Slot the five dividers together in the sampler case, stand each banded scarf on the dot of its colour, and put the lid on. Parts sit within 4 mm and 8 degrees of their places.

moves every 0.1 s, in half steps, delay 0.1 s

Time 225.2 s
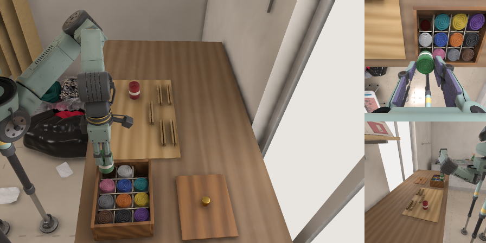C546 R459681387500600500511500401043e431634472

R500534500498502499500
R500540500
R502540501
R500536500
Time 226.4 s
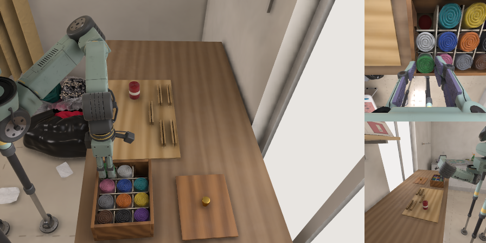C546 R459696387500600500510500401050e433639474

hold
hold
R500488503500500500510
R500476510
R502470535
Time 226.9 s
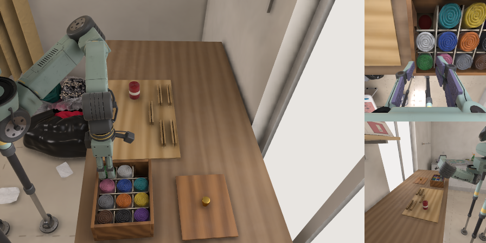C546 R459695387500600500510500401051e433639474

R504474563
R508484590e437532551
R508494600e430542553
R507500610e422544550
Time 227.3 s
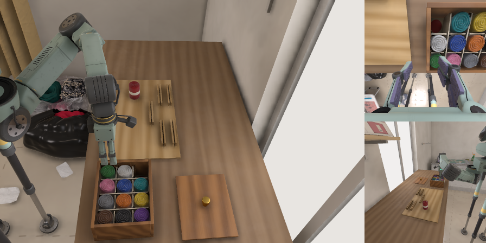C546 R461690402500600499510499401060e419644484

R507500610e410518540
R509500609e409500528
R509500609
R509500611e422502516
